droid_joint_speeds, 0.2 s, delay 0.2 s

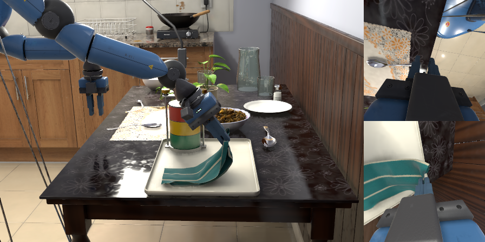R joints -9 37 32 -11 -32 -73, 737 -133 122, 61 0 -80, 80 -1 61, 3. L joints 9 -22 109 0 -87 -100, 291 248 93, 0 0 -100, -100 2 0, 24. Torso joints 814. Base. Camera 707 -1274 525, -7 95 -29, 100 6 -3

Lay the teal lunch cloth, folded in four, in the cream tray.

[-0.03, -0.30, 0.57, 0.19, -0.57, -0.15, 0.99, 0.00, -0.01, 0.01, 0.00, 0.00, 0.00, 0.75, 0.000, 0.000, 0.000, 0.00]
